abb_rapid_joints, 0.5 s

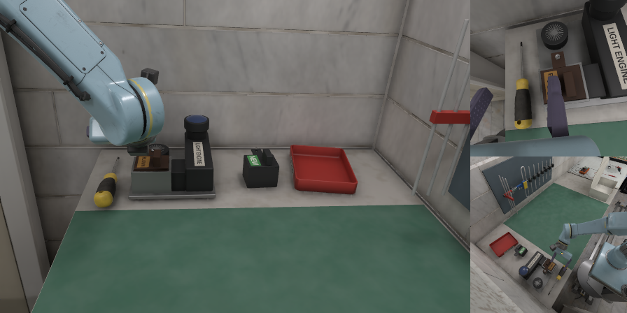R joints -61 29 -43 121 72 77 23, 428 348 122, 0 81 -58, 100 1 1, 72. Torso joints 458. Base. Camera 503 -332 433, 13 88 -45, 99 -12 5
MoveAbsJ [-60.6,29.2,-42.7,121.1,72.0,77.2,23.4], vmax, fine, tool0;
g_MoveTo 72.0;
Set_torso [458.0];
Set_base [0.0,0.0,0.0];

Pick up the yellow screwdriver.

MoveAbsJ [-61.0,29.3,-42.2,123.4,74.2,76.6,21.2], vmax, fine, tool0;
g_MoveTo 50.0;
